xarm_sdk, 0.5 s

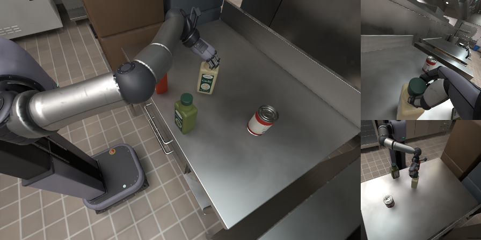R 670 -102 1077, 48 13 -87, 25 -97 0, 35, tips 12 14 105, 17 61 106, 3 62 106, -11 56 103. Camera 296 -507 1495, 27 45 -85, 87 -49 2
arm.set_servo_cartesian([669.5, -102.4, 1076.8, -179.9, -30.0, 14.7])
arm.set_gripper_position(367)
arm.move_thumb(11.9, 14.5, 104.6)
arm.move_index(17.5, 61.4, 105.6)
arm.move_middle(2.6, 62.2, 106.0)
arm.move_ring(-10.6, 55.5, 102.8)

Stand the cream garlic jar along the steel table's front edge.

arm.set_servo_cartesian([662.8, -102.6, 1111.5, -179.9, -30.2, 14.6])
arm.set_gripper_position(203)
arm.move_thumb(16.9, 54.1, 87.7)
arm.move_index(16.8, 37.0, 96.7)
arm.move_middle(3.9, 46.8, 100.2)
arm.move_ring(-10.6, 49.5, 100.8)
